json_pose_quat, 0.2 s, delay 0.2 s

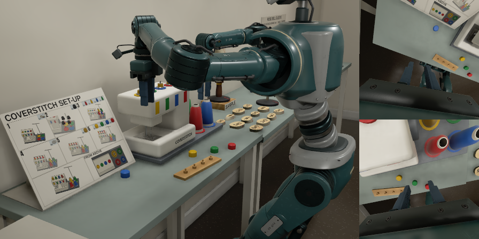R 415 -101 211, 1 0 -100, 0 -100 0, 46. L 356 356 299, 0 -1 -100, 16 -99 1, 30. Base. Camera -335 1295 599, 50 -81 -30, -85 -53 0
{"right": {"position": [0.415, -0.101, 0.211], "rotation": [0.001, 1.000, 0.000, 0.005], "gripper": 0.046}, "left": {"position": [0.356, 0.356, 0.299], "rotation": [0.004, 0.997, 0.081, -0.002], "gripper": 0.030}, "base": [0.000, 0.000, 0.000]}

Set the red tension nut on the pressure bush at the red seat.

{"right": {"position": [0.358, -0.113, 0.130], "rotation": [0.000, 1.000, 0.000, 0.004]}}
